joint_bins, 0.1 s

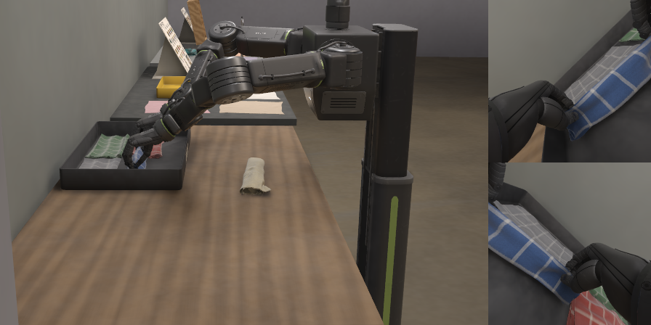R joints 95 29 -123 101 26 -58 106, 602 -95 54, 27 0 -96, 96 1 27, 1, tips 16 36 102, 18 50 106, 4 49 105, -11 44 102, -23 45 92. L joints 90 31 -116 101 25 -60 100, 601 89 53, 27 0 -96, -96 3 -27, 0, tips 15 -35 103, 17 -49 106, 4 -48 105, -11 -44 102, -23 -44 91. Torso joints 740. Base. Camera 380 1883 570, -4 -96 -27, -100 4 1

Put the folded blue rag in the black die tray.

128 128 128 129 128 127 129 0 128 128 128 128 128 128 128 128 128 128 128 128 128 128 128 128 128 128 129 128 127 128 0 128 128 128 128 128 128 128 128 128 128 128 128 128 128 128 128 128 128 128
